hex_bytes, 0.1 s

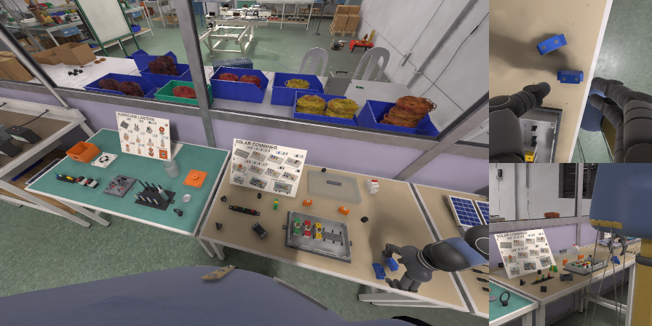R 600 808 101, 0 100 0, -15 0 -99, 65, tips 0 -45 177, 15 43 178, -15 43 178. Base. Camera 905, 0 76 64, 100 1 0

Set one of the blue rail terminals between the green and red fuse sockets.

814803845800800800923800800800800800800800800800800800800
